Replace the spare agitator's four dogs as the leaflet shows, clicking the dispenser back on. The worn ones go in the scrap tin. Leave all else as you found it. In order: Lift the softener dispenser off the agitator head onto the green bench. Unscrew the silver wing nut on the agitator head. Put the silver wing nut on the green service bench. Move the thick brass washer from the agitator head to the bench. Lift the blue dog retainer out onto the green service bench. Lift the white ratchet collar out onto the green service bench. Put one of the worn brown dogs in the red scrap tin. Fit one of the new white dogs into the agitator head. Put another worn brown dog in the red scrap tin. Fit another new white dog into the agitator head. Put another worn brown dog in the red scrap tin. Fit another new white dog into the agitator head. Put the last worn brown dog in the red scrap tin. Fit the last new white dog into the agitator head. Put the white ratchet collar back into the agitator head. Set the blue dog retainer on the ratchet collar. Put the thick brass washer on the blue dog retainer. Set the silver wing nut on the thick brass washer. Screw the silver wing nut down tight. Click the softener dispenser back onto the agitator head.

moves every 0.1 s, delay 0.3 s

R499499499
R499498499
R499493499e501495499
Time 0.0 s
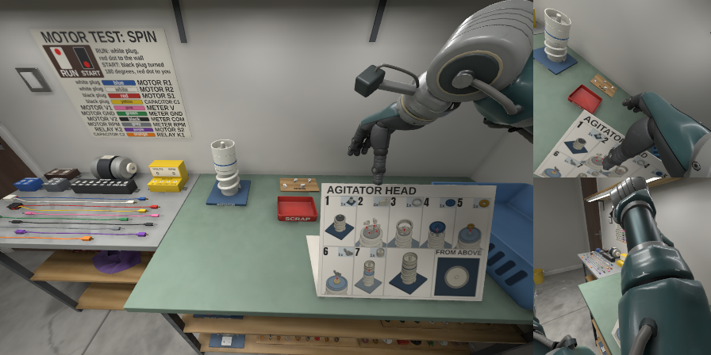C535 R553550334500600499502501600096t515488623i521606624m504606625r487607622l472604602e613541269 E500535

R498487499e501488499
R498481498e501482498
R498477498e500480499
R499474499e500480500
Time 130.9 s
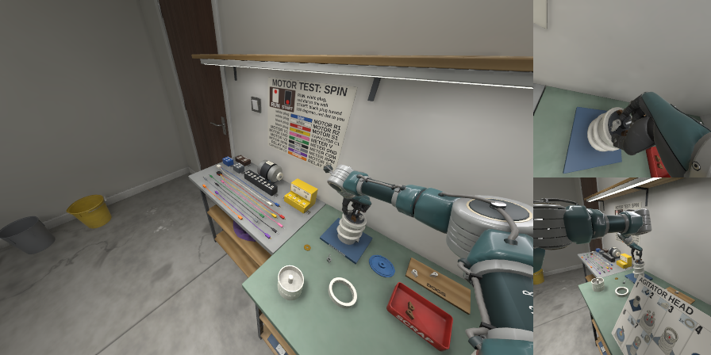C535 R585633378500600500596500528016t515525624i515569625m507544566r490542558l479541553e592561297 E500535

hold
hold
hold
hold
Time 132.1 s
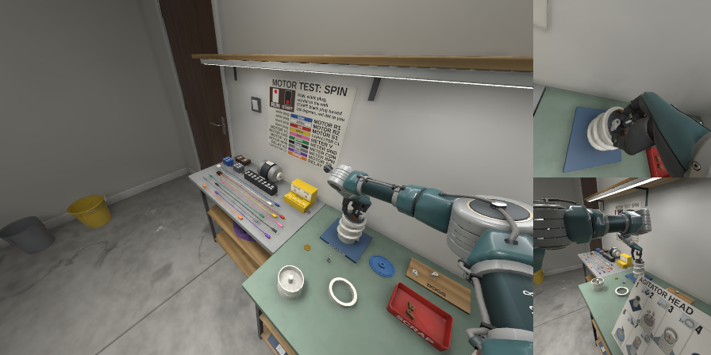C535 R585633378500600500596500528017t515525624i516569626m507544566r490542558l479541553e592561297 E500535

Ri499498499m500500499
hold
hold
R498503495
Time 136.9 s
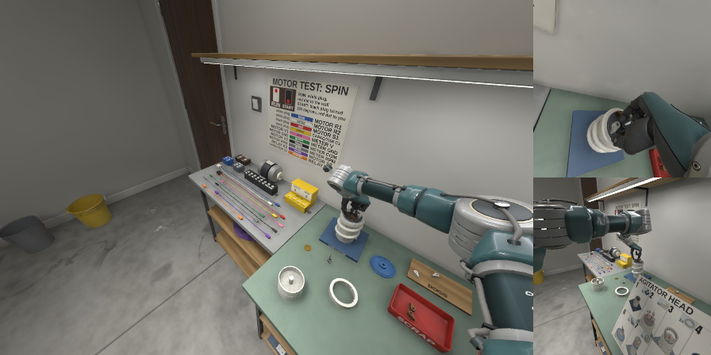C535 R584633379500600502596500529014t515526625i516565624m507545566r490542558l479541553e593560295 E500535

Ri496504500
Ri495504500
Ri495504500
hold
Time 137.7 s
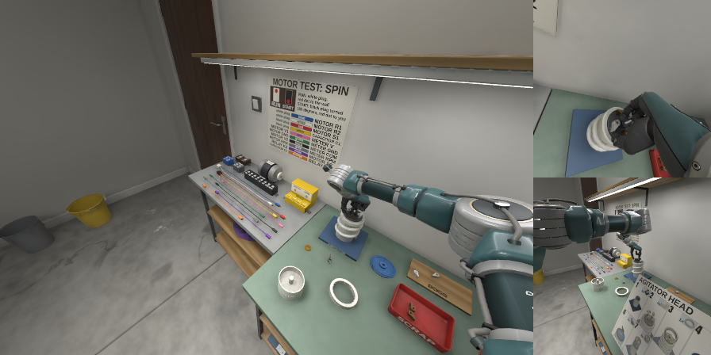C535 R584632379500600502595500530016t515526625i516568625m507545566r490542558l479541553e593560295 E500535

Rm500500499
hold
Ri494500499
Ri494499499
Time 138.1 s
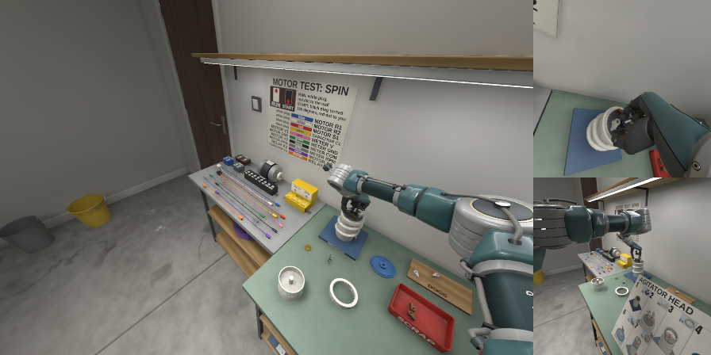C535 R585632379500600503595499530017t515526625i516570626m506544566r490542558l479541553e593560295 E500535

Ri494498499
Ri495496499
Ri495494498
Ri495492498
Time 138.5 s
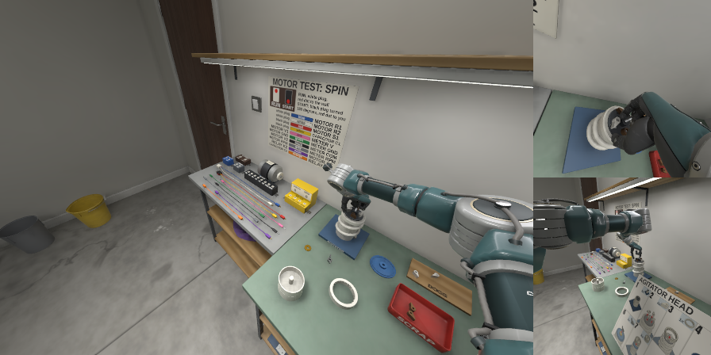C535 R585632379500600503595499530018t515526625i516573626m506544566r490542558l479541553e593560295 E500535

Ri495490498
Ri495487498m501500500
Ri496484497
Ri497480496
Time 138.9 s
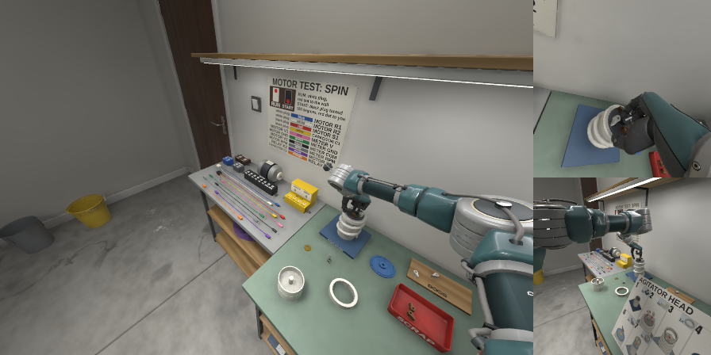C535 R585632379501600503595499531020t515526625i516577626m506544566r490542558l479541553e593560294 E500535

Ri498478496
Ri499476495
Ri499474494
Ri500472494m499500500
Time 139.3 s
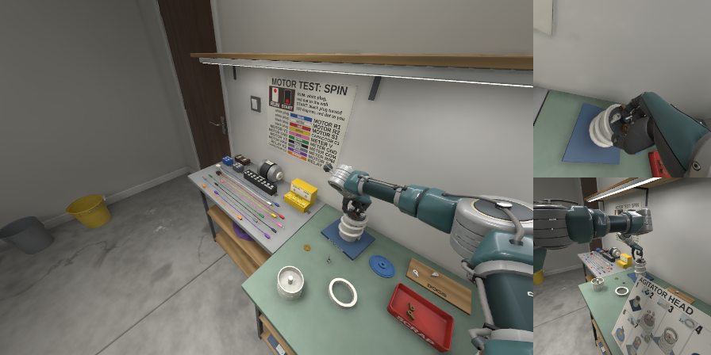C535 R585632379501600502595499530022t515526625i515580626m507544566r490542558l479541553e592560294 E500535

Ri501471493
Ri501471493
Ri502471492
Ri502473492
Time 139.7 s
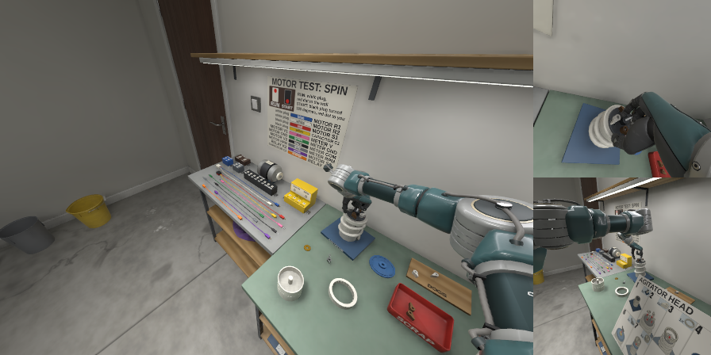C535 R585632379501600503595498530020t515526625i515576626m507544566r490542558l479541553e593560294 E500535

hold
Ri502480493
hold
Rt500499500i501486496
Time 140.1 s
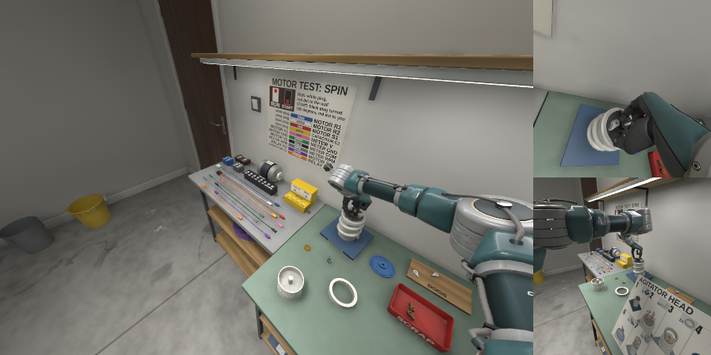C535 R586632379501600503596498529014t515526625i515564624m506544566r490542558l479541553e593560295 E500535

Ri500490497
Ri499492498
Ri499495499
Ri498497499
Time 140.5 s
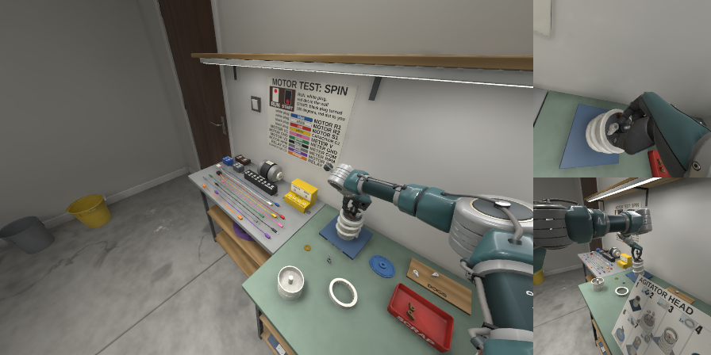C535 R585631379501600503596498529011t515525625i516558622m506544565r490542558l479541553e592560295 E500535

Ri498499500
Rt501501500i497501500
Ri497503501
Ri496506501
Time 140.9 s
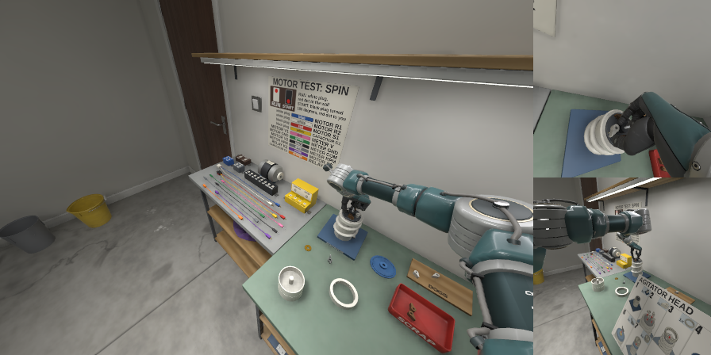C535 R585632379500600502596499529012t514524625i516557623m506544565r490542558l479541553e593560295 E500535

Rt502502499i496507501
Rt502501499i496508501
Ri496508501
Rt502500500i496508501
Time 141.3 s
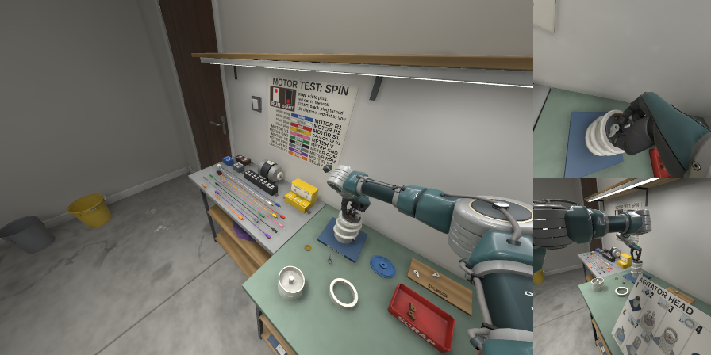C535 R584633378500600502596500529012t514525625i516560623m506544566r490542558l479541553e593560295 E500535

Rt500499500i496508501
Ri496508501
Ri496508501
Ri495508501
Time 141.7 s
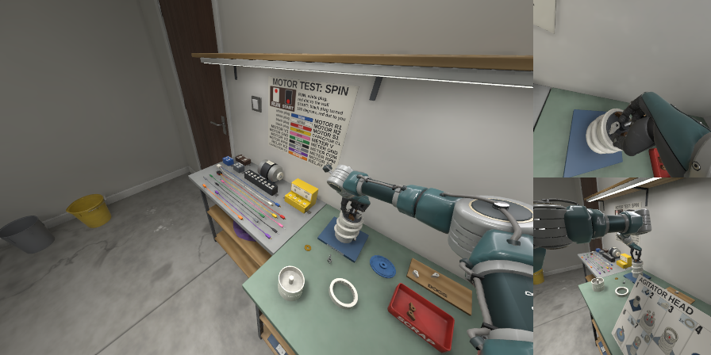C535 R584633379500600502596500529014t516526624i516564624m506544566r490542558l479541553e593560295 E500535

Rt499500501i495509502
Rm501500500
Ri495509501
hold
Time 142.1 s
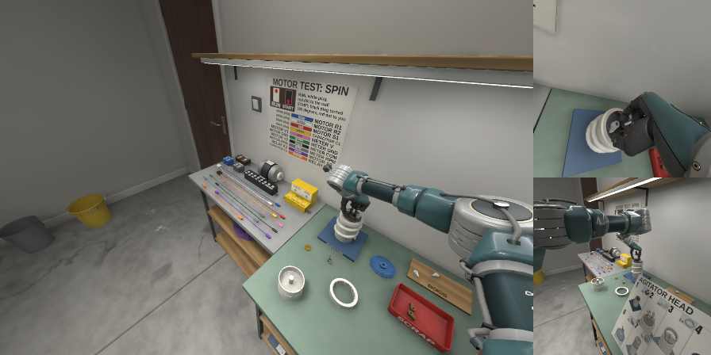C535 R584632379500600502596500530016t515525624i516566625m506544566r490542558l479541553e593560295 E500535

hold
Rm499500500
hold
hold
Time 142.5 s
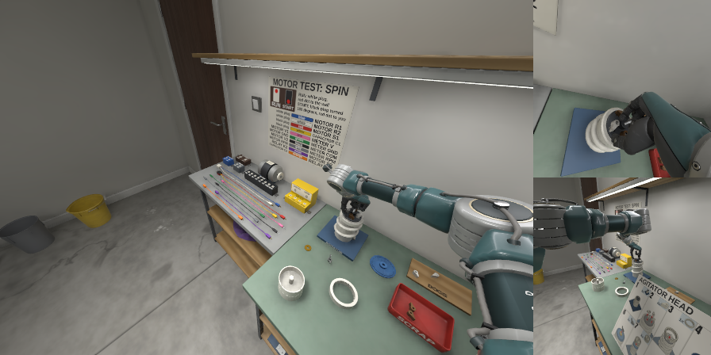C535 R584632379500600502595500530016t515525625i516568625m507544566r490542558l479541553e593560295 E500535

Ri495508500
hold
hold
hold
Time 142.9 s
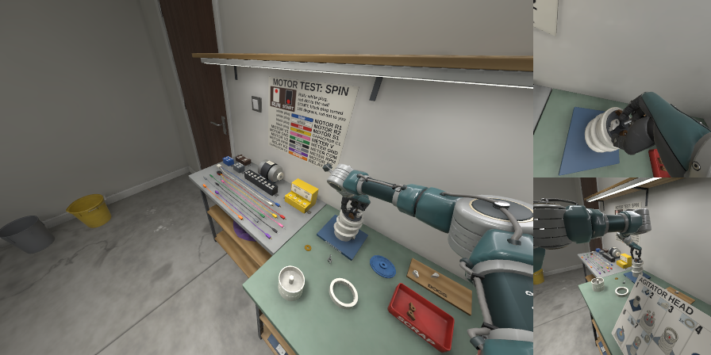C535 R585632379500600502595499530017t515525625i516569625m506544566r490542558l479541553e593560295 E500535

Ri494506501
hold
Ri494504501m501499500
Ri494503500
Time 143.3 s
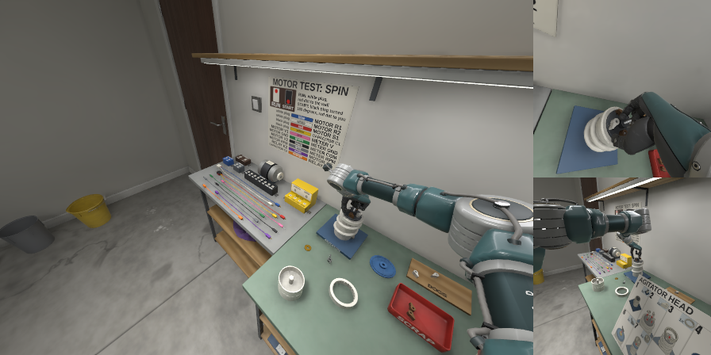C535 R585631379500600502595499530018t515525625i516570625m506545566r490542558l479541553e593560295 E500535

hold
Ri494501499m500499499
Ri494500499
Ri494499499
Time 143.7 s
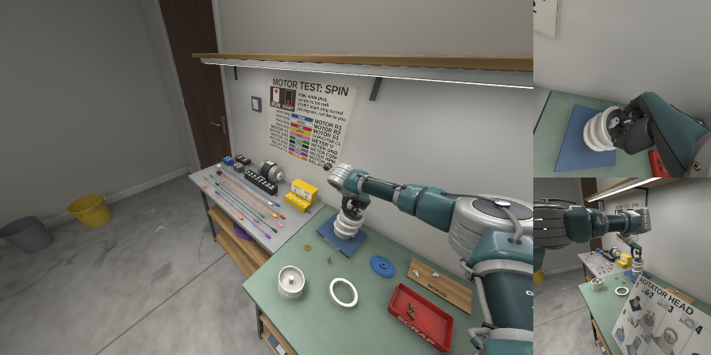C535 R585631380501600503595499530018t515525625i516572626m507544567r490542558l479541553e593560295 E500535

Ri494498500
Ri494496500
Ri495494499
R501512487i495492499m500500498
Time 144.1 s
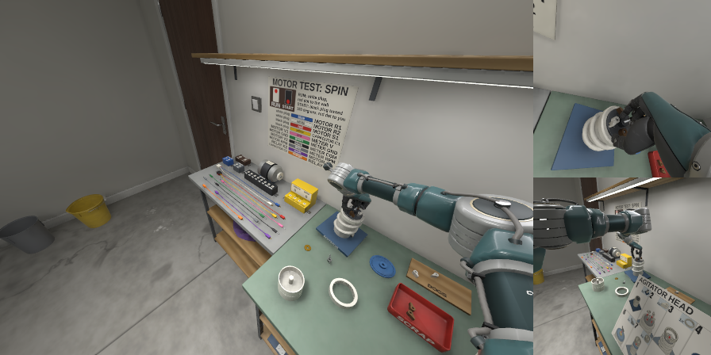C535 R585631380501600503595498530019t515525625i516574625m507544566r490542558l479541553e593560295 E500535

R500505487i495489498
R500496487i496487498
R499488487i497484497m499500499
R497484490i499481497m500500501
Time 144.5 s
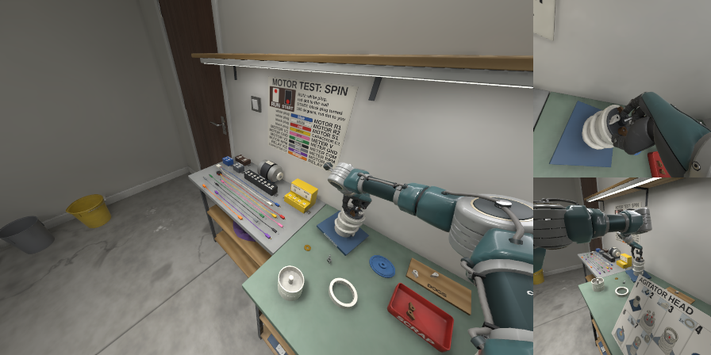C535 R586630380501600503595498530021t515525625i515578626m507544566r490542558l479541553e593560295 E500535

R497484498t500499500i499495499m500500502r500500502l500500502
Ri499503501r500499504
Ri500506501m500500506r500499504l501498503
Rr500500504l501498503
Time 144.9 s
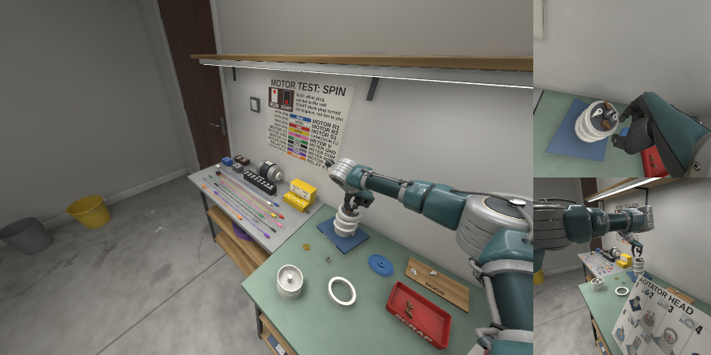C535 R585625378500600500596499528014t515525625i515564624m507544565r490542558l479541553e594558296 E500535

Rl501498503
Ri500501500m499500502r500500502l500500502
Rm499500502r500500502l500500502
Rm500500502
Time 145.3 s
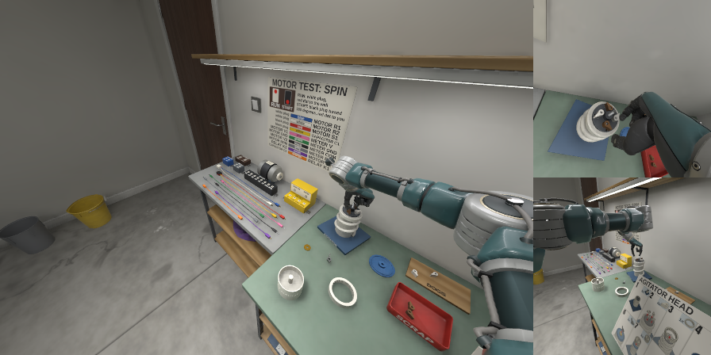C535 R585625378500600500596500528017t515524625i515569625m507543570r490541563l479539556e593557295 E500535

Rm500500502r500500502
Rm500500502r500499501l500501501
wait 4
R499500499
hold
hold
R499499499
hold
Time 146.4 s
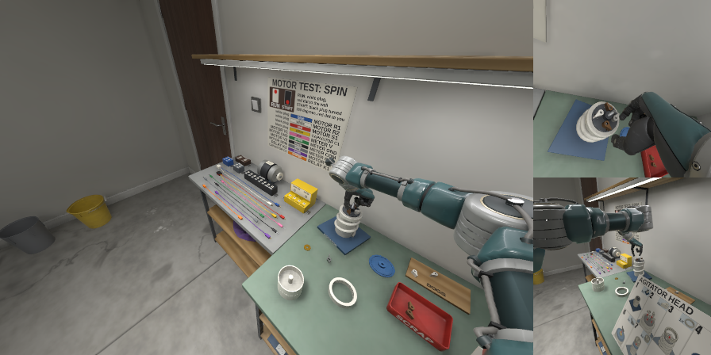C535 R585625378500600500596500528018t515524625i515570625m506543574r490540566l479539560e593558296 E500535

hold
R499494499
R499488499e499492500
R499486498
R499487498
R499491498
hold
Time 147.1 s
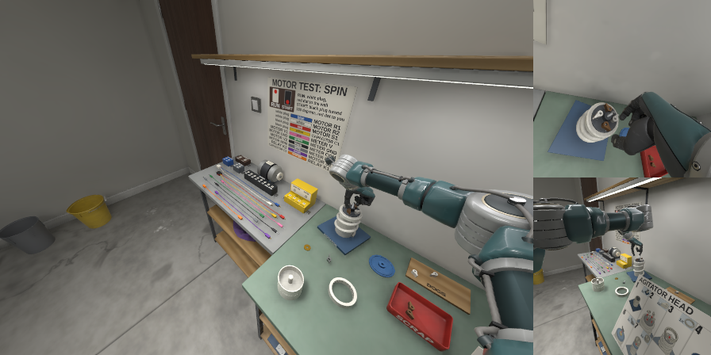C535 R585622378500600500596500528018t515524625i515570625m506543574r490540566l479539560e593554295 E500535

R499499499
hold
hold
hold
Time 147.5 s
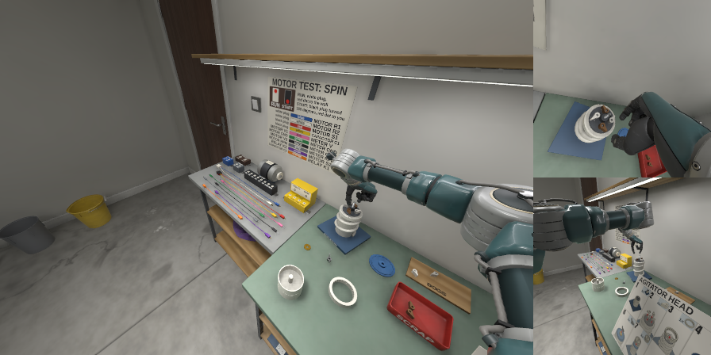C535 R585619378500600500596500528018t515524625i515570625m506543574r490540566l479539560e594553295 E500535

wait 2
R500499498
R504499496500501500500 B501501502
R509499492 B502502506
R514499489500502500500 B504504510
R518499486500503500500 B505505513
R522499483500504500500 B506506516
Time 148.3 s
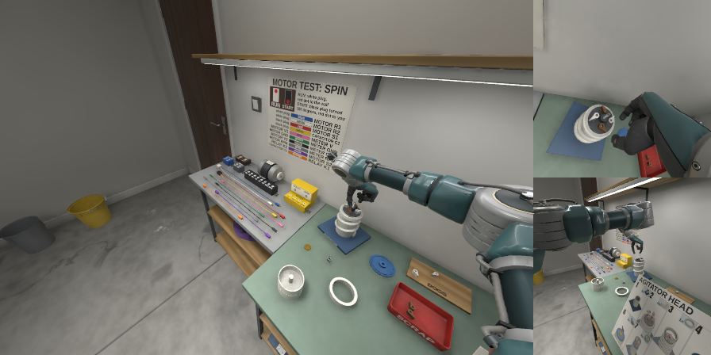C535 R587619377500600500596500527018t515524625i515570625m506543574r490540566l479539560e595554294 E500535

R525499480500504500500 B507506519
R528499477500504500500 B508507521
R531499475500504499500 B508508522
R532499474500504499500e519497476 B508509522
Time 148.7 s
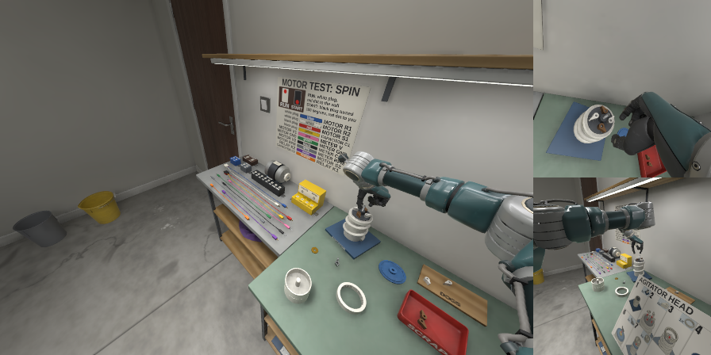C535 R597619370500600500598500522018t515524625i515570625m506543574r490540566l479539560e602554288 E500535

R530499472500505500500 B508508523
R529499472500505500500 B509508523
R528500473500504500500 B508508522
R526500475500504500500 B507507520
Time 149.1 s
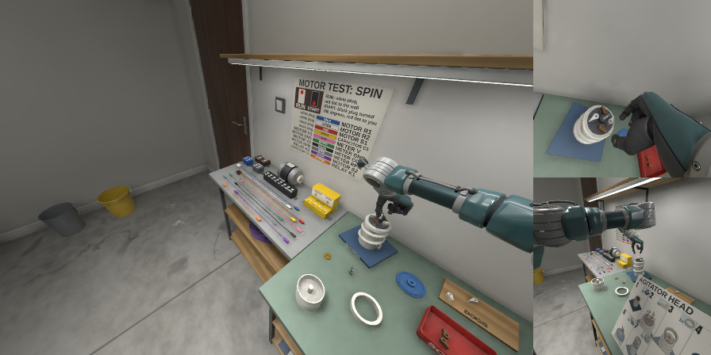C535 R610619360500600500599500516018t515524625i515570625m506543574r490540566l479539560e610554277 E500535

R522499477500504500500 B506506518
R519499480500503500500 B506505516
R515500484500503500500 B505505512
R510499488 B504504509
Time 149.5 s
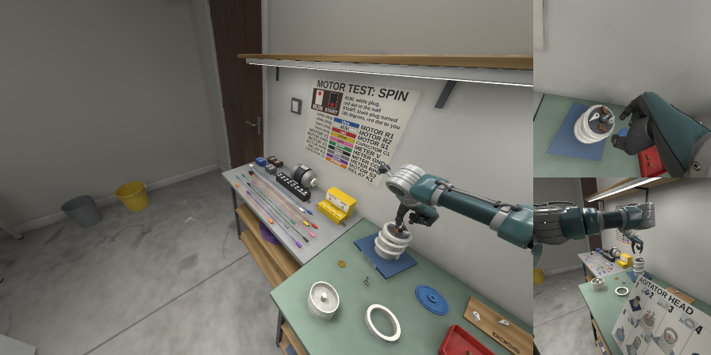C535 R619619351500600500599500511018t515524625i515570625m506543574r490540566l479539560e615555268 E500535

R506499492 B502502506
hold
R500499498
hold
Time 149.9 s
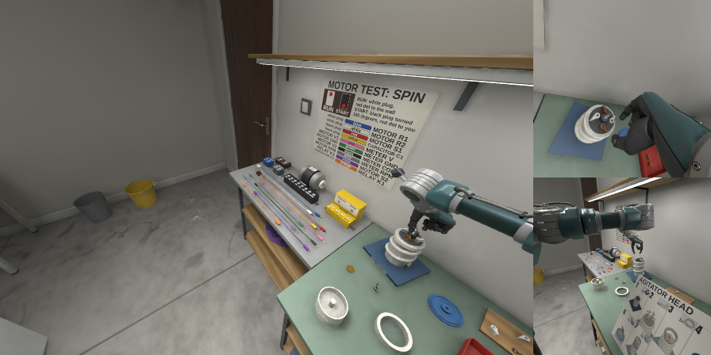C535 R625619345500600500600500507018t515524625i515570625m506543574r490540566l479539560e618555262 E500535

hold
hold
R499499499 E497500
E481503
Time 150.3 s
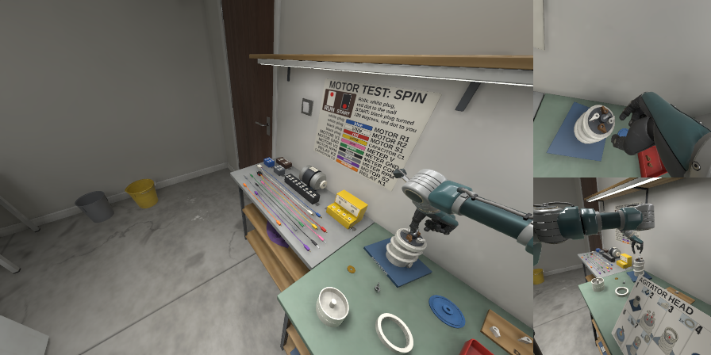C535 R626619345500600500600500507018t515524625i515570625m506543574r490540566l479539560e618556262 E500535

E452509
E417515
E385521
E365524
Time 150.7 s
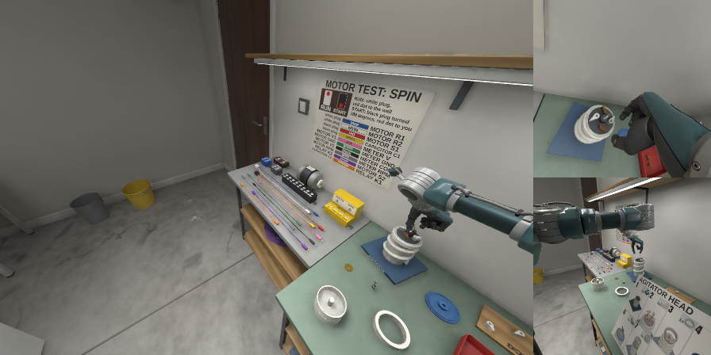C535 R622619349500600500599500511018t515524625i515570625m506543574r490540566l479539560e617555266 E498535

E360526
E370524
E394519
E430513
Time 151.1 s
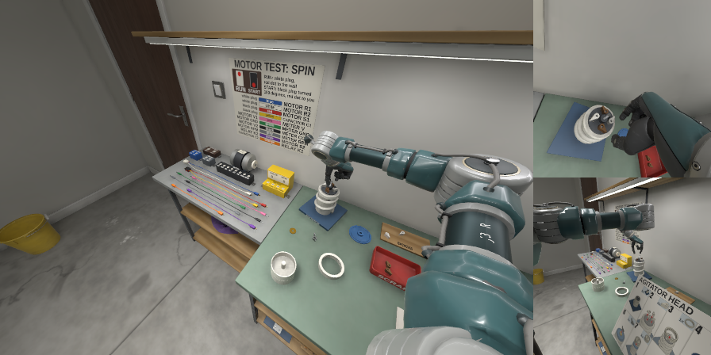C540 R555617392500600500584500554018t515524625i515570625m506543574r490540566l479539560e588554315 E471540

hold
hold
hold
hold
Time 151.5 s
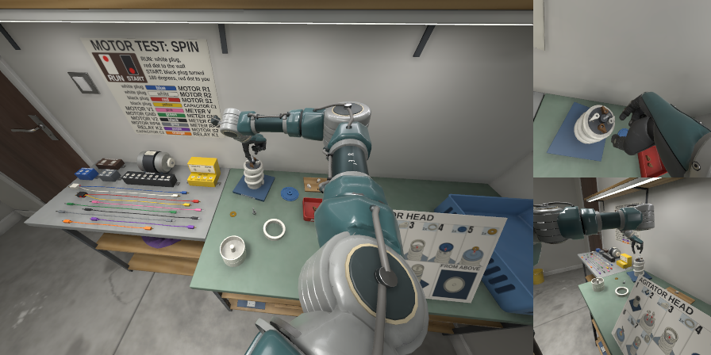C544 R483616402500600500554500584018t515524625i515570625m506543574r490540566l479539560e544552346 E447545

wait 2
R500498505500509500500t501502500i500499500
R500497512500518500500t501505500i500495500
R498498519500526500500t500505500
R498501522500530500500i500495500
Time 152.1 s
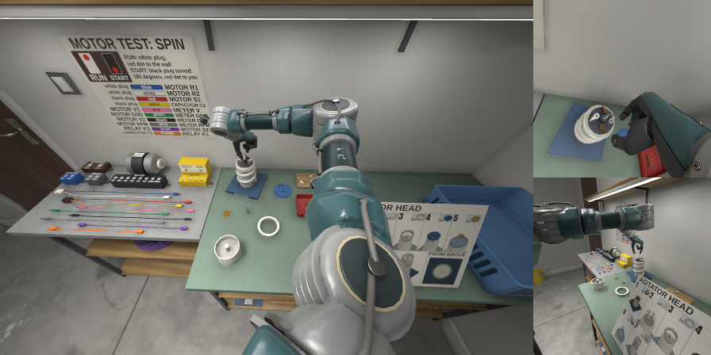C545 R477616401500600500551500586018t515524625i515570625m506543574r490540566l479539560e541552347 E445545

R499506523500531500500t500505499i500496499m500500499r500500499l500500499
R500512520500529500500t500501500i500499500m500501500r499500500l501500500
R501517512501518500500
R501518503501507500500t500498500m500500501l500500501
